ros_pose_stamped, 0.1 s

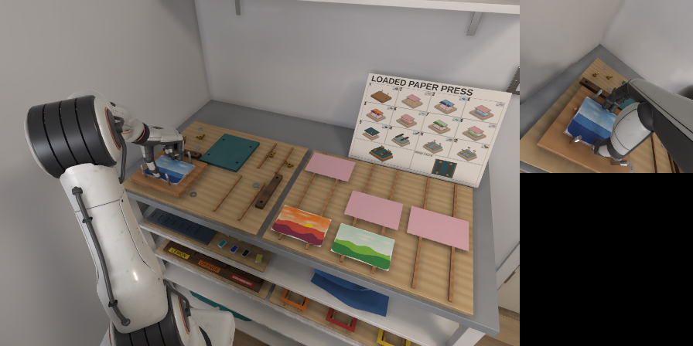R 638 199 63, 2 0 -100, 93 -36 1, 79, tips 20 16 177, 34 114 178, 9 118 178, -14 60 80, -31 59 73. Base. Camera -159 -250 742, 75 12 -66, 11 -99 -5
pose: {position: {x: 0.6383, y: 0.1990, z: 0.0629}, orientation: {x: 0.824, y: 0.566, z: 0.007, w: 0.004}}
gripper: {position: 0.0791}
thumb: {thumb_x: 0.0196, thumb_y: 0.0159, thumb_z: 0.1767}
index: {index_x: 0.0339, index_y: 0.1142, index_z: 0.1782}
middle: {middle_x: 0.0092, middle_y: 0.1184, middle_z: 0.1780}
ring: {ring_x: -0.0143, ring_y: 0.0602, ring_z: 0.0801}
little: {little_x: -0.0311, little_y: 0.0592, little_z: 0.0726}
base: {forward: 0.0000, left: 0.0000, turn_left: 0.000}

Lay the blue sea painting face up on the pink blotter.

pose: {position: {x: 0.6387, y: 0.1988, z: 0.0630}, orientation: {x: 0.824, y: 0.566, z: 0.007, w: 0.004}}
gripper: {position: 0.0790}
thumb: {thumb_x: 0.0216, thumb_y: 0.0149, thumb_z: 0.1767}
index: {index_x: 0.0339, index_y: 0.1182, index_z: 0.1782}
middle: {middle_x: 0.0092, middle_y: 0.1194, middle_z: 0.1780}
ring: {ring_x: -0.0142, ring_y: 0.0575, ring_z: 0.0884}
little: {little_x: -0.0301, little_y: 0.0562, little_z: 0.0826}
